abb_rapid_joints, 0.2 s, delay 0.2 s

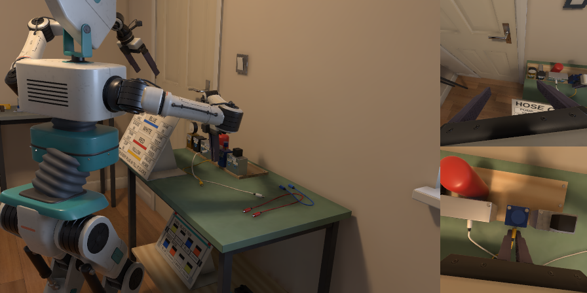R joints 68 55 -69 98 -109 93 -106, 499 -323 52, 10 -7 -99, -57 -82 0, 10. L joints 131 29 -103 91 -81 70 -134, 574 75 382, 58 -18 -80, -30 -95 0, 128. Torso joints 293. Base. Camera -953 -974 551, 88 38 -27, 41 -91 5
T_ROB_R: MoveAbsJ [67.6,54.8,-68.6,97.9,-109.0,92.5,-105.7], vmax, fine, tool0;
T_ROB_R: g_MoveTo 10.4;
T_ROB_L: MoveAbsJ [130.8,28.6,-102.8,91.1,-80.7,70.3,-133.8], vmax, fine, tool0;
T_ROB_L: g_MoveTo 128.0;
Set_torso [293.0];
Set_base [0.0,0.0,0.0];

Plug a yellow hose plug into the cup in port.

T_ROB_R: MoveAbsJ [68.2,53.7,-68.6,93.4,-109.0,92.0,-109.0], vmax, fine, tool0;
T_ROB_R: g_MoveTo 0.0;
T_ROB_L: MoveAbsJ [130.6,28.3,-102.8,90.7,-80.7,70.2,-133.9], vmax, fine, tool0;
Set_base [-0.1,0.1,0.0];
